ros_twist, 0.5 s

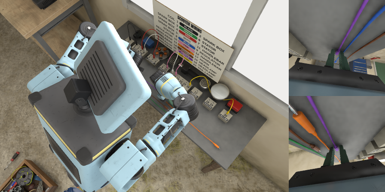R 463 -124 16, 0 -64 -77, 100 0 0, 17. L 464 323 16, 0 65 -76, -100 0 0, 15. Base. Camera 80 -401 1189, 23 35 -91, 70 -71 -10

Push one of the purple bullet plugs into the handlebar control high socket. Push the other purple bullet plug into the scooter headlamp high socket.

right_twist: {linear: {x: 0.000, y: 0.002, z: 0.004}, angular: {x: 0.01, y: 0.00, z: 0.00}}
right_gripper: {position: 0.000}
left_twist: {linear: {x: -0.001, y: 0.000, z: 0.004}, angular: {x: -0.03, y: -0.02, z: 0.02}}
left_gripper: {position: 0.000}
cmd_vel: {linear: {x: 0.000, y: 0.000}, angular: {z: 0.000}}
